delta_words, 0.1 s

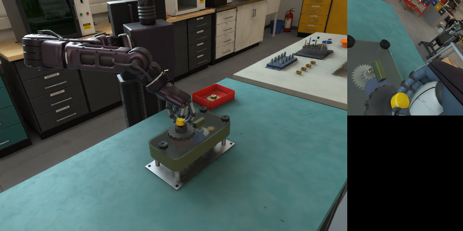R -3 368 602, 0 100 0, 98 0 -20, 19, tips 12 23 104, 20 54 105, 6 55 105, -9 35 47, -18 35 43. Camera 518, -3 51 86, 100 6 0

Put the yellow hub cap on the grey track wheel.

R down 3 tipaway 0 close 15t501510498i499494498m500494498r500499501l500500500
